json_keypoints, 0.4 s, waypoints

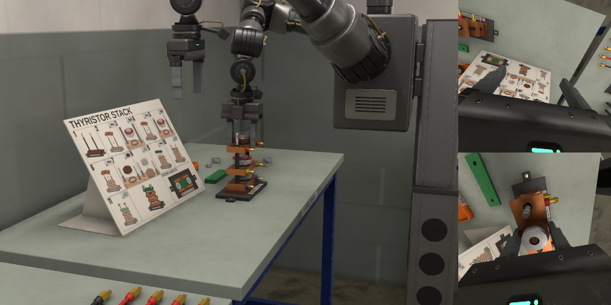R 414 2 144, 0 0 -100, -100 2 0, 54. L 449 311 328, 0 0 -100, 0 100 0, 110. Base. Camera -77 1574 487, 31 -92 -22, -95 -32 0
{"right": {"points": [414.2, 1.8, 263.7, 451.2, 1.0, 143.8, 377.5, 2.6, 143.7]}, "left": {"points": [449.3, 311.1, 447.9, 449.2, 376.1, 327.9, 449.2, 246.1, 328.0]}, "base": [0.0, 0.0, 0.000]}

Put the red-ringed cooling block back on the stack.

{"right": {"points": [413.6, 1.8, 245.6, 445.7, 1.0, 125.6, 382.0, 2.4, 125.5]}, "left": {"points": [449.1, 311.2, 448.0, 449.0, 376.2, 327.9, 449.0, 246.2, 328.0]}, "base": [0.1, 0.0, 0.000]}
